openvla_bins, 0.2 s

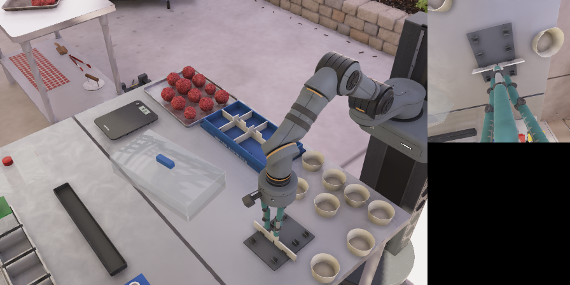R 173 238 1234, 4 75 66, 94 20 -29, 26. Base. Camera 1092, -5 -75 -66

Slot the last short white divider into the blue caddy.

128 134 133 128 128 128 52 128 128 128
